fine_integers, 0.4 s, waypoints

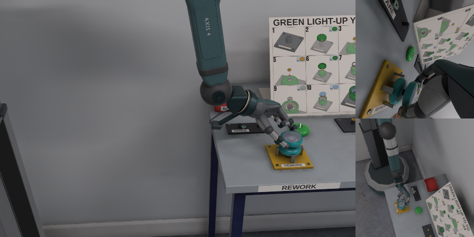R 672 -71 63, 54 -59 -60, 74 67 0, 33, tips 16 13 125, 15 78 126, 6 44 63. Camera 263 -808 627, 14 83 -53, 98 -17 -2
67201,-7109,6336,9097,20609,-4557,3331,1644,1282,12475,1542,7811,12553,646,4414,6314

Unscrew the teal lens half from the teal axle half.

67346,-7265,6347,10685,21651,-4259,4056,1642,686,12483,1528,8411,12572,644,4394,6310
